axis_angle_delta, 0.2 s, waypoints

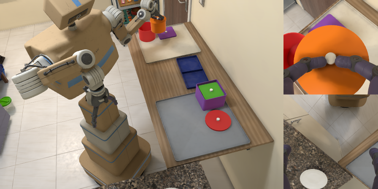R 351 -208 1242, 0 0 -100, 0 100 0, 126, tips 0 -74 146, 0 74 147. L 22 731 1122, -5 60 -80, 99 10 1, 12, tips 0 14 130, 0 -14 131. Base. Camera 935 -612 2095, -44 51 -74, 81 58 -9

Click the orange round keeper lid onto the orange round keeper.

right position: 0.0 0.0 0.0; rotation: 0.90 0.43 0.01 0.1
left position: -5.6 1.2 -0.1; rotation: 0.01 0.09 1.00 7.0; gripper: 0.0; thumb: 0.0 -1.2 -0.7; index: 0.0 1.9 -1.1
base: 0.0 0.0 0.0
